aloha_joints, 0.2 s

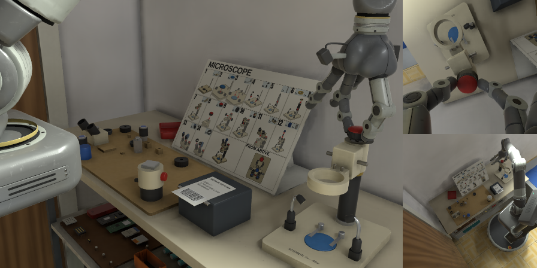R joints 33 37 -2 79 -20 75 -114, 590 -355 228, 0 0 -100, 53 85 0, 36, tips 0 -36 176, 30 124 157, 0 24 178, -30 125 157. Torso joints 732. Base. Camera -163 -633 473, 70 63 -34, 67 -74 1
[0.569, 0.652, -0.033, 1.372, -0.343, 1.313, -1.986, 0.24, 0.000, -0.036, 0.176, 0.030, 0.124, 0.157, 0.000, 0.024, 0.178, -0.030, 0.125, 0.157, 0.732, 0.000, 0.000, 0.000]

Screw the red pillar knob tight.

[0.518, 0.659, -0.115, 1.365, -0.291, 1.318, -1.649, 0.11, 0.000, -0.008, 0.166, 0.030, 0.117, 0.163, 0.000, -0.015, 0.157, -0.030, 0.118, 0.163, 0.732, 0.000, 0.000, 0.000]
